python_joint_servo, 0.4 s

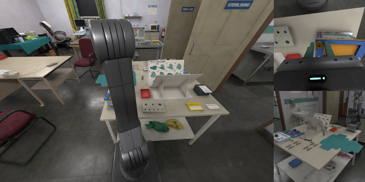R joints -17 24 101 0 55 -161, 459 56 144, 0 0 -100, 3 100 0, 33. Torso joints 443. Base. Head -4 40. Camera -84 -5 674, 76 -5 -64, -7 -100 0
arm.servo_j([-0.304, 0.422, 1.762, -0.004, 0.956, -2.807])
arm.gripper.move(0.033)
torso.move(0.443)
base.move(0.000, 0.000, 0.000)
head.move(-0.070, 0.700)

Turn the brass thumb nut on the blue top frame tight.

arm.servo_j([-0.302, 0.422, 1.759, -0.004, 0.959, -2.774])
arm.gripper.move(0.000)
head.move(-0.068, 0.699)
